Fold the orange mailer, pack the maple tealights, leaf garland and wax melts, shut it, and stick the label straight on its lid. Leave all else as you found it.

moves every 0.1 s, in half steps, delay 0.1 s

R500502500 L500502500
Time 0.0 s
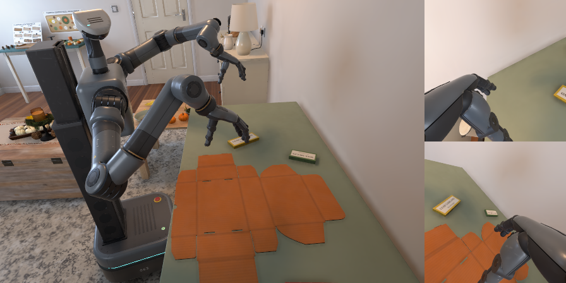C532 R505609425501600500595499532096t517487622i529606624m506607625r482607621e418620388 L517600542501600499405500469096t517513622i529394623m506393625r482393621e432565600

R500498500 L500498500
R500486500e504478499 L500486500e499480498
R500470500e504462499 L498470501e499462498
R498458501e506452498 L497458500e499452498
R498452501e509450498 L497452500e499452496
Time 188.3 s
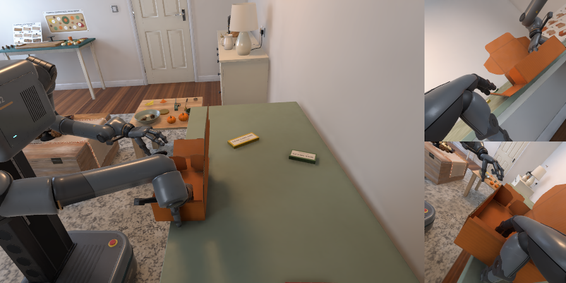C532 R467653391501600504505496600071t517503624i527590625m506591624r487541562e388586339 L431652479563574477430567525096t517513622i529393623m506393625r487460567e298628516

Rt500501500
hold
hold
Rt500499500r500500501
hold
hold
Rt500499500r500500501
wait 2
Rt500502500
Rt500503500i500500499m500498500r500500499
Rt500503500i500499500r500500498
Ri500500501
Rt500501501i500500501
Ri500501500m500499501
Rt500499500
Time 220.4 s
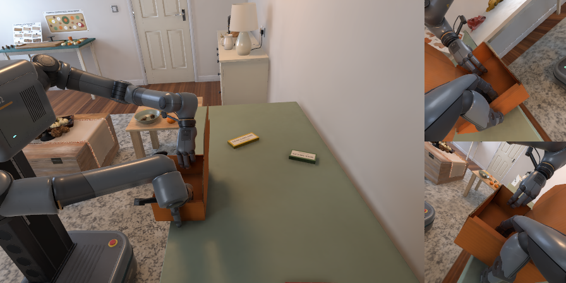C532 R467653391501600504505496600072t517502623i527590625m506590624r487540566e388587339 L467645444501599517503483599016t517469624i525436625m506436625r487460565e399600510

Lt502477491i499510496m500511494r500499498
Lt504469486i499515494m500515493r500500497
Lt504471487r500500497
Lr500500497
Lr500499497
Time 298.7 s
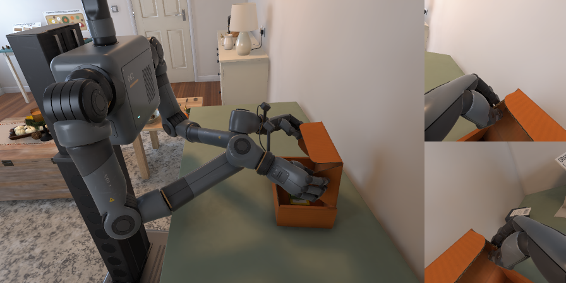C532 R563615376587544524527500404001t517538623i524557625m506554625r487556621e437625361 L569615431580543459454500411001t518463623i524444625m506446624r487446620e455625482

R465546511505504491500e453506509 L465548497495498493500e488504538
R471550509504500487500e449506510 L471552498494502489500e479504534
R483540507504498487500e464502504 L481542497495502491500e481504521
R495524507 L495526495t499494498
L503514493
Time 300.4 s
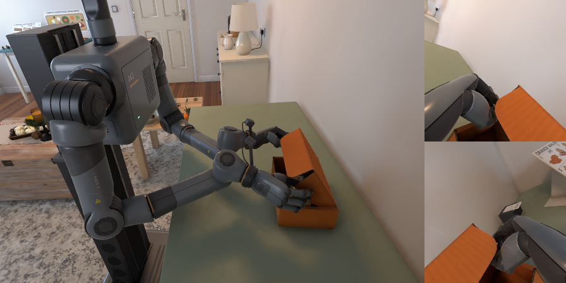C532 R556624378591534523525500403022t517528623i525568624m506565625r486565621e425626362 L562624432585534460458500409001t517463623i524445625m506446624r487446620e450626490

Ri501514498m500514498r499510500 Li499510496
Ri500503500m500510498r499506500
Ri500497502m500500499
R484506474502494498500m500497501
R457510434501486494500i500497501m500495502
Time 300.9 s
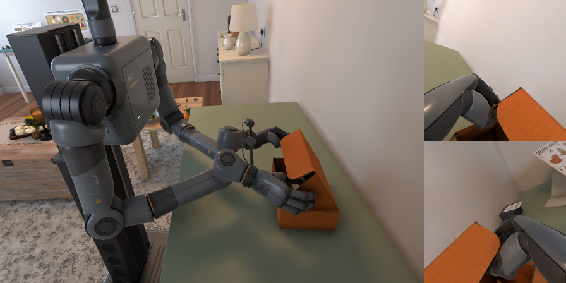C532 R556624378591534524526501403043t517519623i526577625m506579623r485575621e425626362 L562624431585534460457500410000t517463623i524446624m506446624r487446620e450626490

R461496415497480507500m500497501e446468411
R490470423488476530500e502456384
R518444447479474548500e562444375
R530426471472474557500t500499501i500501500m500501500r500502500e605432384
R525414502466468552500t500494501i501506500m500507500r499507500e619428409
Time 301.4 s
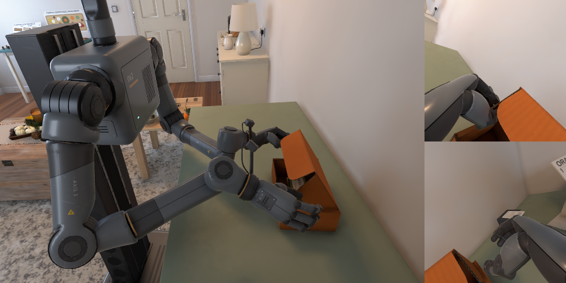C532 R552616360574556537545499411040t517518623i526575625m506575625r485575621e421617337 L561624431585534460457500410000t516463623i524446624m506447624r487446620e450626490

R517410530459460539500t500488500i501512500m500512500r499512500e615426435
R515416558456454527500t500486500i501514500m500515500r499515500
R515426583453450523500r499510500
R513446599453450522500t500494500
R511470608454450519500
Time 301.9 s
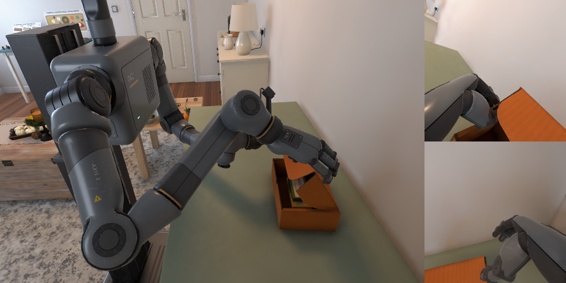C532 R555593377535590525581485443071t517503624i528590625m506591625r483591621e458596323 L561624431585534460457500410000t516463623i524447624m506447624r487446620e450626490

R511500610456448519500e598450531
R513528607456448519500e587456539
R517556582466456528500e572468544
R521576545480468540500 Lt501493498i499509496
R519564517491482534500
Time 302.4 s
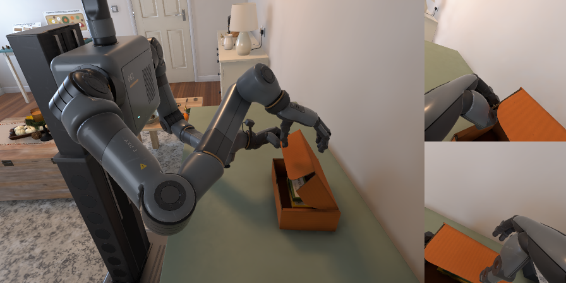C532 R557600399509600502598492484073t517502624i528591625m506592625r483591621e476587331 L561624431585534460457500410000t516464623i524447624m506447624r487446620e450626490

R509530505500494516500
R502508500
R500504498502500500500
hold
hold
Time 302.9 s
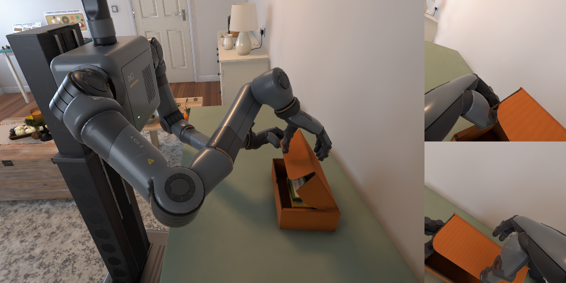C532 R559606400497600500599503490073t517502624i528591625m506592625r483591621e480586335 L561625431585534460457500410000t517464623i524447624m506448624r487446620e450626490

hold
R507514495500500514500
R514526488502500528500
R518530487503500532500
R516528487503500530500 Lt501494499i499506498m500501500
R509518493503500518500 Lt500498500i500502500m500501500
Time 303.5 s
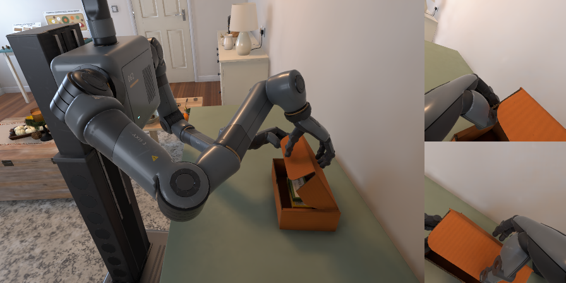C532 R561611398478597502597522490073t517502624i528591625m506592625r483591621e484585339 L562625431585534460457500410000t517464623i524447624m506448624r487446620e450626490

Lt500501500i500499500m500499500r500499500
R500502500500500500500 Li500499500m500498500r500498500
Lt500502500i500498500m500497500r500497500
Lt500502500i500498500m500497500r500497500
Lt500506500i501492500m500493500r499493500
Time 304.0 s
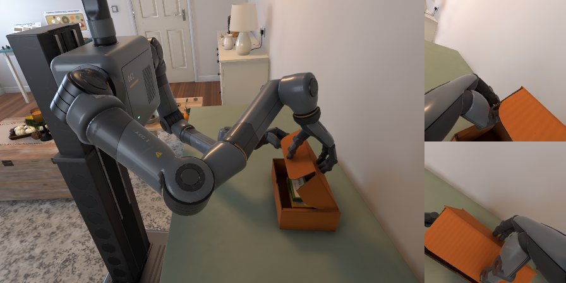C532 R561612397473596503596528490073t517502624i528591625m506592625r483591621e485584340 L562625431585534460457500410004t517466623i524445624m506446624r487444620e450626490

Lt500511500i501486500m500487500r499491500
Lt500515500i502483500m500487500r499486501
Lt500511500m500487500r499487501
Lt500505500
hold
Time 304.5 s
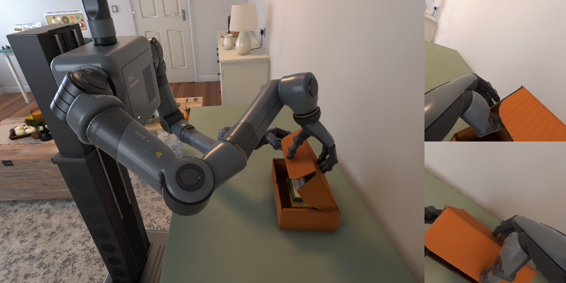C532 R561612397473596503596527490073t517502624i528591625m506592625r483591621e485584340 L562625431585534459457500410035t517480623i526428624m506430624r485429621e450626490

Li500499500
hold
Ri500500499 L497504505500502498500
L482508525497506494500
Rt499501500 L469510549497512492500
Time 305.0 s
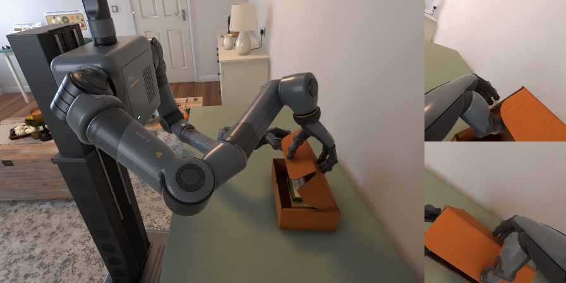C532 R561612397473596503596527490073t517502624i528591624m506592625r483591621e485584340 L561625432585533458456500410039t517481624i526426624m506426624r485425621e450626491

L479500562502516502500
Ri500500501 L496488563508518513500e484486565
Rm500499500 L503474544516518524500e507486547
Rt501500500 L500466524525516533500e530488526
L496458511528516536500e550490508
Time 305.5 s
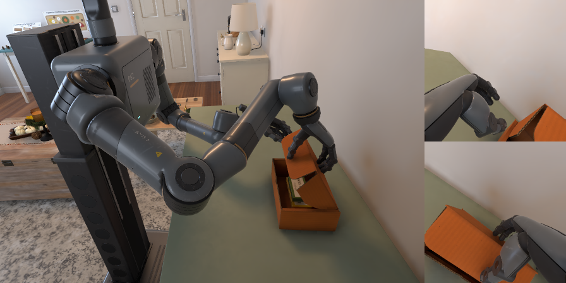C532 R561612397473596503596527490074t516502624i528592625m506592625r483591621e485584340 L557622446573546449442500418039t517481624i526426624m506426624r485425621e443624508

Ri500499500m500499500 L494458503528516534500
L496472499518510524500
Rm500498500
Ri500499500
hold
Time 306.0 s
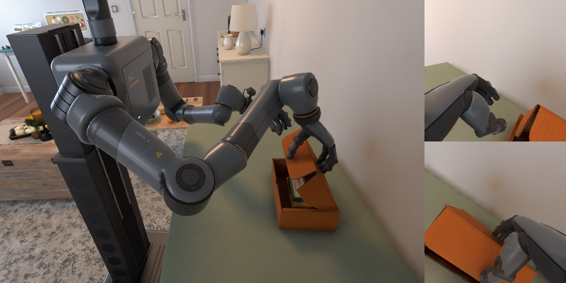C532 R561612397473596503596527490073t517502624i528591625m506592625r483591621e485584340 L556615446556567452435500424039t517481624i526426624m506426624r485425621e453622508

R498506500500500498500m500499499
R490516500498500486500t500501500
R480530501498498474500i500499500
R476538504497498470500 L498502500
R480542503498500472500m500500501
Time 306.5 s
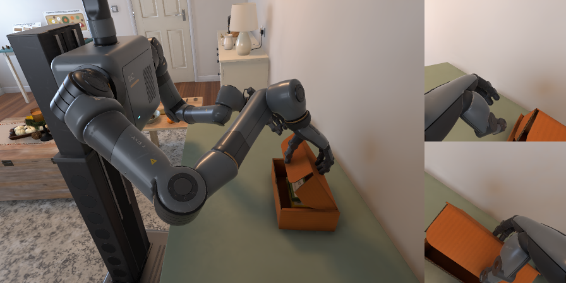C532 R559616398486599501599514491073t517502624i528592625m506591624r483591621e481587337 L556615446556567452435500424039t517481624i526426624m506426624r485425621e453622508

R488546502498500474500
R492548501498500476500
R490548502499500478500
R486546502499500482500t500502500
R480544501498500490500e478510489
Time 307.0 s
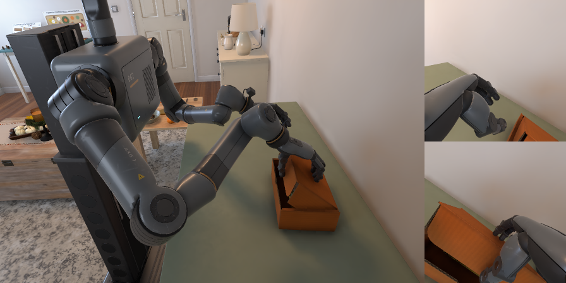C532 R557626398510599499599490490074t517501623i528592625m506592624r483591621e470595332 L555615446556567452435500424039t517481624i526426624m506426624r485425621e453622508

R478540501500500502500t500499500i500501500m500501500r500503500
R486528500501500520500t500496500i500503500m500502500r500505500
R492516499504500536500i500503501
R496512499504500538500i500502501m500500501
R496518501503500532500i500501500
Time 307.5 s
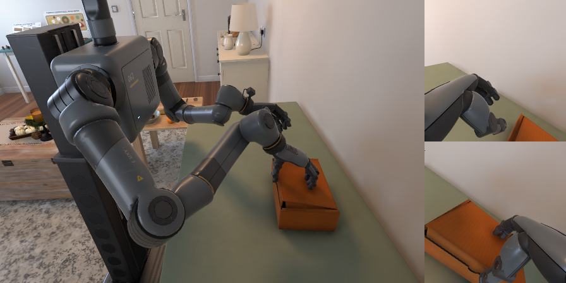C532 R553631398498600500600502491082t517498623i528596625m506598624r483596621e469596332 L555615447556567452435500424039t517481624i526426624m506426624r485425621e453622508

R496516501501500520500m500497501
Rm500495501
Rm500494501
Rm500493501
Ri500499500
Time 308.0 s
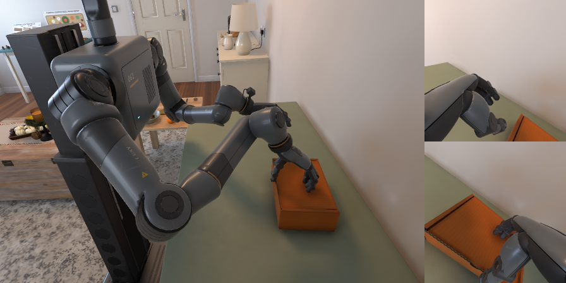C532 R552632398487599501599513491083t517498623i528596625m506598624r483596621e472595334 L555615446556567452435500424039t517481624i526426624m506426624r485425621e453622508

Rm500494501
R498502498500500500500t500504500i500497500r500498500
R496468486493500493500t500509500i499492500m500492500r501492500
R495430468483502484500t500513500i499488500m500489499r501489500
R494432432474502474500t500512500i499488500m500488499r501489500e487460453
R493456400469502468500t500512500i499488500m500488500r501488500e460460435
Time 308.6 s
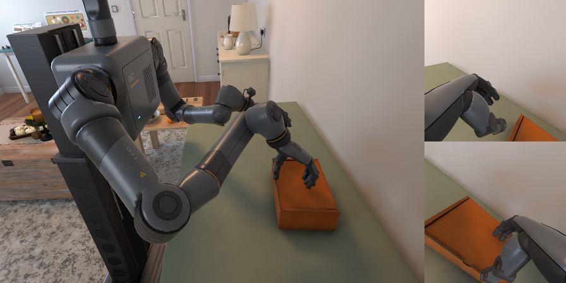C532 R552625395493600495599506490066t517506623i527588625m506588625r484589621e472592331 L556615446556567452435500424039t517481624i526426624m506426624r485425621e453622508

R492474386469502468500t500511500i499488500m500488500r501488500e443464434
R494484384473502472500t500509500i500495500m500495500r501490500e436464439
R494490386476502473500t500502500i500495500m500495500e433460444
R494490386474502474500t500502500e431454448
R494494386474502476500t500500499m500499500
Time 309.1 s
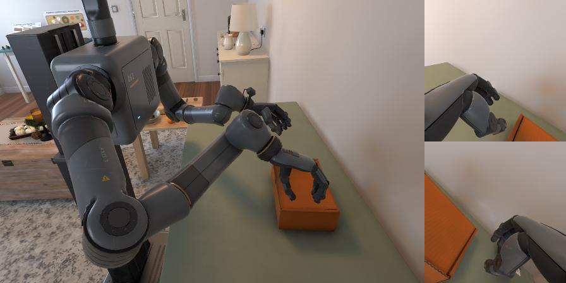C532 R551616364520593469596476490037t517520624i526574625m506574624r485573621e456583314 L556615446556567452435500424039t517481624i526426624m506426624r485425621e453622508

R496496383476504475500t500506499i500496499m500498499
R502500382476504473500t500500501i500499500m500499500
R506504382476502475500t500503500i500498500e448458478
R510508379483500482500t500499500i500502500e459452482
R515514374490500489500e468458487
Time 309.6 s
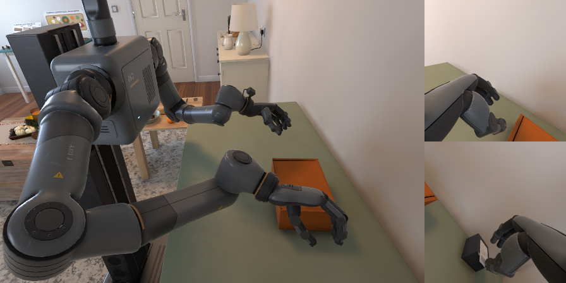C532 R551614331539576448588452496032t517522624i526570625m506571624r485572621e439572305 L556615446556567452435500424039t517481624i526426624m506426624r485425621e453622508

R517524378495500495500e476470492
R521534389497500494500e490494498
R535552426498500486500e512542510
R543568467499500480500e524576523
R531550491500500484500e519552517
